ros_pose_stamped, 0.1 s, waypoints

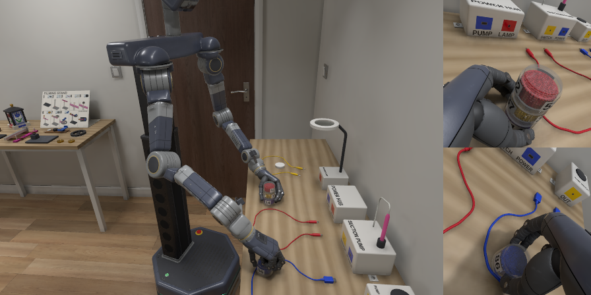R 552 -402 27, 0 0 -100, 97 26 0, 43, tips 15 16 124, 24 74 125, 6 75 125, -10 40 64, -21 40 57. L 463 -54 21, 14 -80 -58, -99 -17 0, 43, tips 16 -16 124, 24 -73 125, 7 -74 125, -10 -43 56, -22 -42 51. Base. Camera 731 -1014 729, -41 81 -42, 90 43 -5
right_pose: {position: {x: 0.5520, y: -0.4023, z: 0.0274}, orientation: {x: -0.608, y: -0.794, z: 0.000, w: 0.002}}
right_gripper: {position: 0.0432}
right_thumb: {thumb_x: 0.0153, thumb_y: 0.0161, thumb_z: 0.1240}
right_index: {index_x: 0.0239, index_y: 0.0741, index_z: 0.1251}
right_middle: {middle_x: 0.0064, middle_y: 0.0745, middle_z: 0.1252}
right_ring: {ring_x: -0.0097, ring_y: 0.0404, ring_z: 0.0636}
right_little: {little_x: -0.0211, little_y: 0.0396, little_z: 0.0572}
left_pose: {position: {x: 0.4634, y: -0.0544, z: 0.0208}, orientation: {x: 0.681, y: -0.573, z: 0.349, w: 0.294}}
left_gripper: {position: 0.0429}
left_thumb: {thumb_x: 0.0155, thumb_y: -0.0160, thumb_z: 0.1245}
left_index: {index_x: 0.0238, index_y: -0.0735, index_z: 0.1250}
left_middle: {middle_x: 0.0073, middle_y: -0.0744, middle_z: 0.1249}
left_ring: {ring_x: -0.0101, ring_y: -0.0432, ring_z: 0.0557}
left_little: {little_x: -0.0220, little_y: -0.0418, little_z: 0.0506}
base: {forward: 0.0000, left: 0.0000, turn_left: 0.000}

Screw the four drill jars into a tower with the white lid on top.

right_pose: {position: {x: 0.5523, y: -0.4023, z: 0.0275}, orientation: {x: -0.610, y: -0.793, z: 0.004, w: -0.002}}
right_gripper: {position: 0.0282}
right_thumb: {thumb_x: 0.0162, thumb_y: 0.0369, thumb_z: 0.1201}
right_index: {index_x: 0.0228, index_y: 0.0631, index_z: 0.1232}
right_middle: {middle_x: 0.0063, middle_y: 0.0636, middle_z: 0.1222}
right_ring: {ring_x: -0.0097, ring_y: 0.0404, ring_z: 0.0606}
right_little: {little_x: -0.0210, little_y: 0.0398, little_z: 0.0544}
left_pose: {position: {x: 0.4632, y: -0.0536, z: 0.0197}, orientation: {x: 0.678, y: -0.575, z: 0.348, w: 0.296}}
left_gripper: {position: 0.0290}
left_thumb: {thumb_x: 0.0165, thumb_y: -0.0481, thumb_z: 0.1164}
left_index: {index_x: 0.0211, index_y: -0.0564, index_z: 0.1204}
left_middle: {middle_x: 0.0057, middle_y: -0.0592, middle_z: 0.1204}
left_ring: {ring_x: -0.0102, ring_y: -0.0434, ring_z: 0.0556}
left_little: {little_x: -0.0215, little_y: -0.0414, little_z: 0.0510}
base: {forward: 0.0005, left: 0.0006, turn_left: 0.000}
